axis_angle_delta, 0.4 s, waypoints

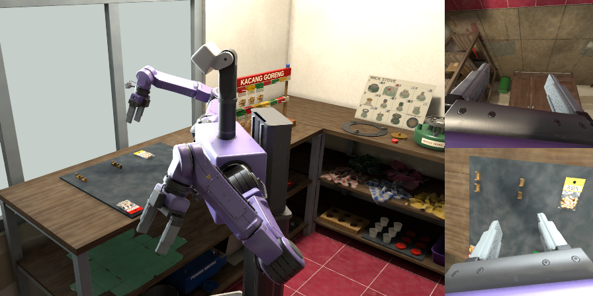R 333 -573 1006, 35 0 -94, -57 -79 -21, 61. L 356 444 1032, 47 17 -87, -34 94 0, 94. Base. Camera 427 1337 1621, -24 -90 -37, -97 26 1

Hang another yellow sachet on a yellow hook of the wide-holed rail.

right position: -2.4 -0.7 -4.8; rotation: 0.73 0.45 -0.51 15.6
left position: 0.0 0.1 0.0
base: 0.0 0.0 0.0
